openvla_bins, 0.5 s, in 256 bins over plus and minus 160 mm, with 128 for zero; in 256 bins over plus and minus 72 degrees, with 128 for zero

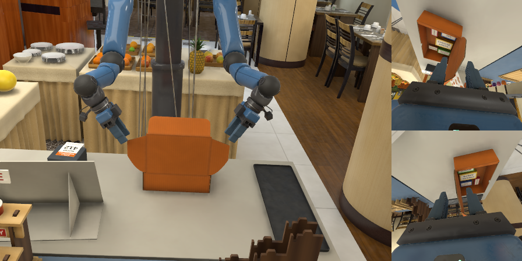R -258 21 1366, 51 77 38, -1 -44 90, 44. L 129 17 1391, -57 77 28, 19 46 -87, 44. Base. Camera 1643, 6 -90 -44

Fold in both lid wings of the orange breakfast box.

128 128 128 128 128 128 119 134 145 120 125 142 138 120 128 128 128
